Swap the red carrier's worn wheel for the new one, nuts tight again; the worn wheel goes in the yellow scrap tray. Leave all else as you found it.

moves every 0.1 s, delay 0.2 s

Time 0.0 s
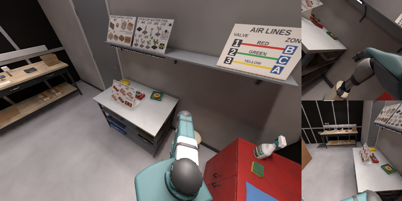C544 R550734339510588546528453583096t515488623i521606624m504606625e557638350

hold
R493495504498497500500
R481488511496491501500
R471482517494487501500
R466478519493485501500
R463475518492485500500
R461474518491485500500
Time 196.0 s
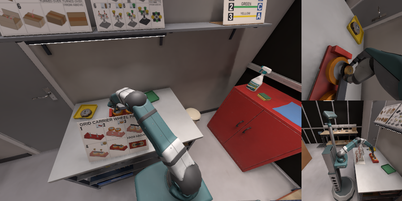C544 R421676406523591534405514529021t516523625i515575626m507543574e486577326

Rm500500497
R502501500i503482496m500500497
Rm500500497
Rm500500497
Rm500500497
Rm500500497
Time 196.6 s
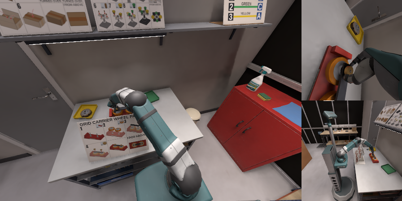C544 R420676406523591534405513529020t515524624i515573626m507543568e486577326

Rm500500497
hold
Rm500501498
hold
Rm500501499
Rm500501499
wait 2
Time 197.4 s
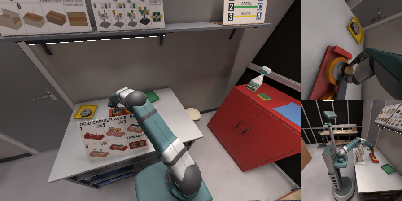C544 R420676406523591534405513529021t515524624i515573626m507545563e486577326

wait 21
Rt501514497
hold
hold
hold
hold
hold
R502501500499501499500
R502501501496505500500
R502501502493509502500
R502501502492511502500
R503501503492512502500t502515496
R503501503492513503500t503516496
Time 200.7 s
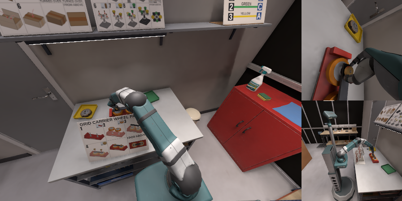C544 R420676406524594526408513537021t514523624i515573626m507545563e486578326

R504501504492513503500t504516496
R504501504492514503500t505516496
R502500502493514504500i502487497
R501500501493514504500
R501500501493515505500
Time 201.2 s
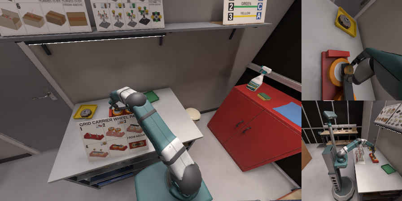C544 R421676406521598507418513556017t515525624i515568625m507545563e485581328

R501500502494516505500
R501500502494516506500t505514497
R501500501494516506500
R501500501495516506500t507514497
R502500502495515506500
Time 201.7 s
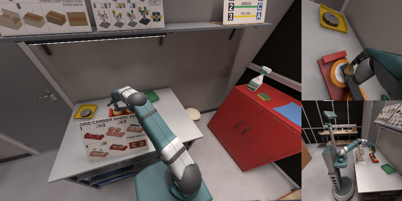C544 R421676406510599491436514575016t512525624i516567625m507545563e486582330

R502500502496514506500
R501500501497509504500
R501500501499504502500
Rt508514496
hold
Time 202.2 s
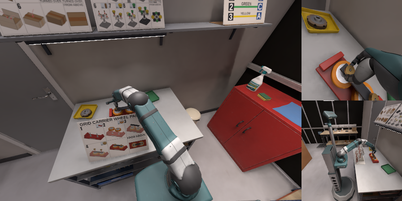C544 R421676406498599483452514587015t513526624i516567625m507545563e487581330

R501500501499501500500
R501500501498506503500
R502500501497512506500
R502500501497514507500
R502500501497514508500
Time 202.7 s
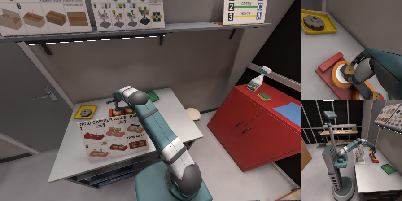C544 R421676407494598482458514590016t515525624i516567625m507545563e488580330

R503500501497514508500
R503500501498513508500
R503500501498512508500
R503500501498511507500
R502500501499507505500
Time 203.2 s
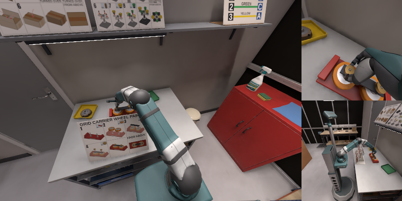C544 R422676407475595481479513597015t515525624i516567625m507545563e489577329

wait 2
Rt505511498i500493498
Rt502504499i500498499
Rt500499500i500501500
Rt500497500i500503500
Rt500497500i500504500
hold
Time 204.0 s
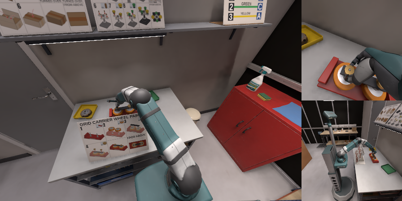C544 R422676407468593483487513598018t514524624i516568625m507545563e490576329

hold
hold
Rt501499500i500501500m500499505
Rt501498501i500502501m500498507
Rm500499508
Rm500500506
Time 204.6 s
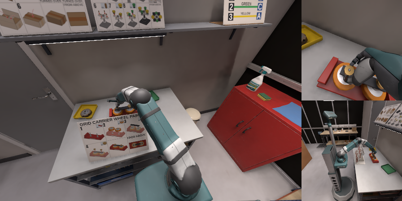C544 R422676407468593483487514598022t515521624i516572625m507544565e490576329

Rm499500505
R500500500500499499500t500498500i500503500
R499500500502494497500
R499499499504489494500i499502500m500500501
R498499499506486493500
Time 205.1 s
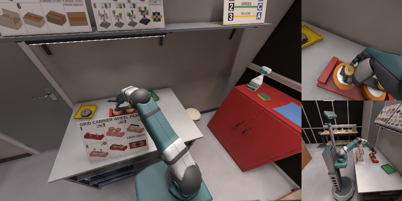C544 R422676407469593483485513598025t515519625i516575626m506543574e490576329

R498499500506486493500
R498499500506486493500
R498499499506486493500
R498500498506486493500
R498500499506486493500
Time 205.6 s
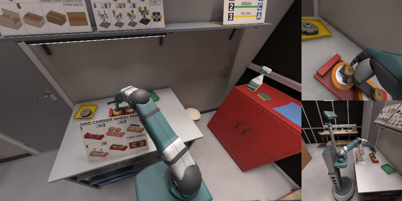C544 R422676407486598487462506592027t515518625i515576626m506543574e489577329

R498500499506485493500
R498500498506486493500
R498500498505486493500
R498500499506486493500
R499500499506486493500
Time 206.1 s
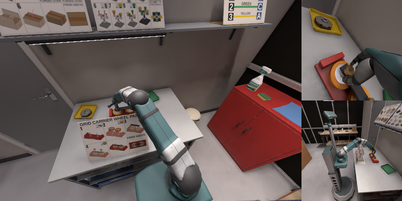C544 R421676406501600497439503579027t515518625i515576626m506543574e488577328

R499500498506486493500
R499500498506486493500
R499500498506486493500
R499500498506486493500
R499500498506486493500
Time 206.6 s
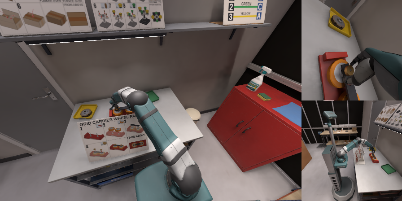C544 R421676406514598511420505560027t515518625i515576626m506543574e487577328

R499501498506486493500
R499501498506486493500
R500500498506486493500
R500500498506487493500
R500501499504492496500
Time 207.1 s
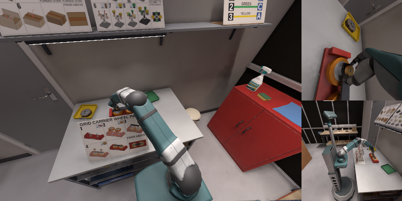C544 R421676406522594527408511538027t515518625i515576626m506543574e486577326

R500501500501497498500i501500500
R500501500
hold
Rt500506500i501495500
Rt500505500i500495500
Rt500505500i500495500
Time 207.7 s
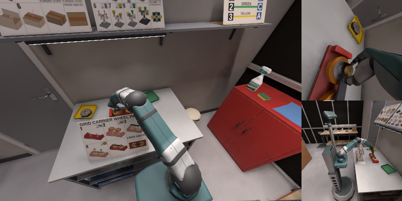C544 R421676406524591534405514529027t515518625i515576625m506543574e486577326

Rt500505500i500499500
Ri501500500
Rt500502499i501496499
Rt500506498i501490498m500500498
Rt501511497i502485497m500500497
Rt501515496i502482496m500500497
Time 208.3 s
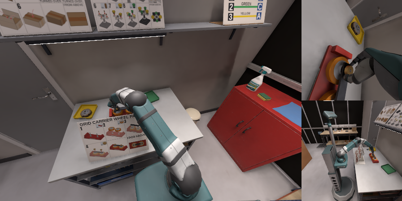C544 R421676406524591534405514529021t515524624i515575625m506543574e486577326

Rm500500497
Rm500500497
Rm500500497
Rt502514497m500500497
Rm500500497
Rm500500497
Rm500500497
hold
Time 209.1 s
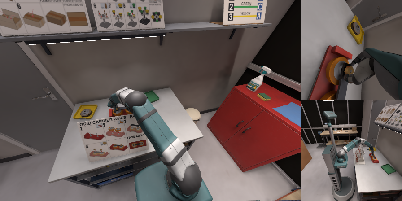C544 R421676406523591534405514529020t515524624i514574625m506543567e486577326

Rm500501498
hold
Rm500501499
Rm500501499
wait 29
R501500501499501500500
R501500501496505501500
R502500502494509502500
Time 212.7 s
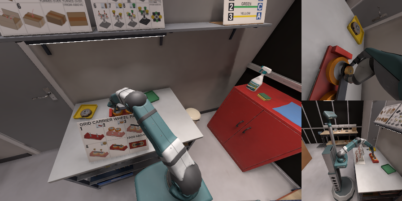C544 R421676406524591534405514529021t515524624i514574625m506545563e486577326

R502500503493511502500i503483497
R502500503492512503500
R503500504492513503500t504516497
R503500504492513503500t506516496
R502500503493513504500t506516496i502486497
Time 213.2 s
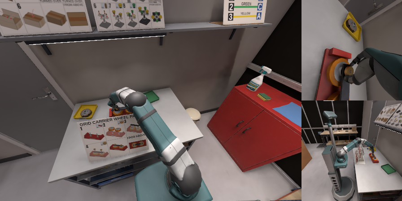C544 R420676406523595520410513542021t512523624i515574625m506545563e485579327

R501500501493514504500i502489497
R500500501493515505500
R500500501493515505500
R500500501494515505500
R500500502494515506500t507514497
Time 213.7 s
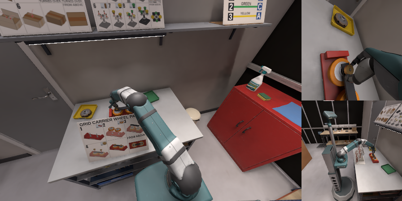C544 R421676406519598502423514562016t512526624i515568625m506545563e486581329

R501500502495515506500
R501500502495515506500
R501499502495516507500
R501499502496515507500t508514496i500492498
R501499501498509504500
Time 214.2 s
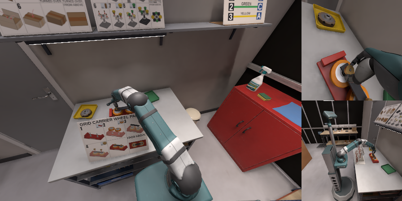C544 R421676407506599487442514580015t512526624i516567624m506545563e487581330

hold
R500499502500501500500t509514496
hold
hold
R501499501499507503500t510514496
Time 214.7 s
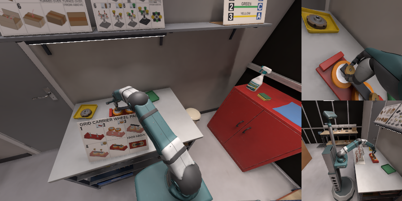C544 R421676406498599483453514587015t512526624i516568624m506545563e487581330

R502499501497513506500
R501499501497514508500
R501499501498514508500
R501499501498514508500
R502500502498513508500
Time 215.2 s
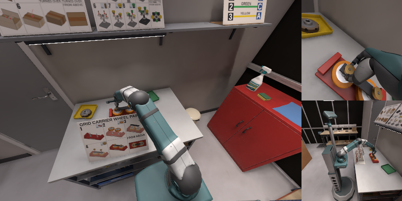C544 R422676406486597481467514593015t515526623i515568624m506545563e488579330

R502499502498513508500
R502499501498511508500
R501499502499507505500
R501499502
hold
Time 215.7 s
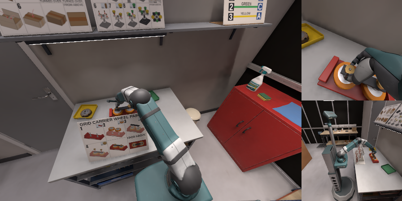C544 R422676406469593482486514598015t517527623i515568624m506545563e490576329

hold
Rt502507498i500496499
Rt500501500i500500501
Rt500498500i500502500
Rt501496500i500504500
Ri500504500
Rt501498500
Ri500501500
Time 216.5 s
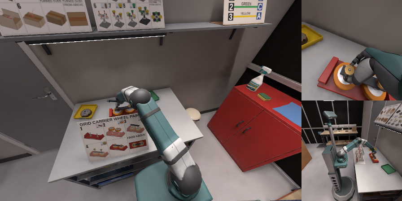C544 R422676407468593482487514598021t516522624i515571625m506545563e490576329

Rt500498500m500500501
Rt499497500i500502500m500499505
Rt499497501m500499506
Ri500503501m500500506
Rm500500506
Ri500501500m500500505
Rm500499504
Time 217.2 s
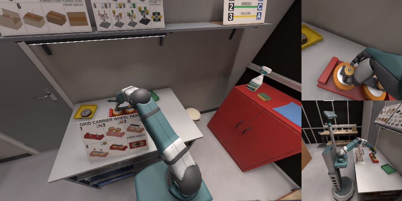C544 R422676407468593482487514598026t516518624i515575625m506544568e490576329

hold
R500492500
R501477499
R503464492498499499500t500499500
R505459481496498496500
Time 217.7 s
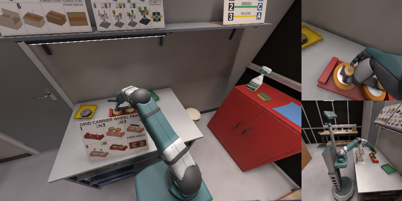C544 R422675407468593482487514598027t516518625i515576625m506543574e491575328

R507460473494498495500
R508464468492497494500
R509466464491497493500
R509467462491496492500
R509468461491496492500
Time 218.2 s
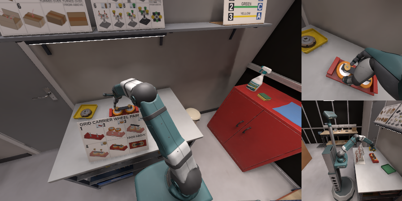C544 R425655396474593474485523596027t516517625i515576625m506543574e495561319

R509469461491496492500
R509468461491496492500
R509468461490495491500
R508469462491495491500
R508470463491495492500
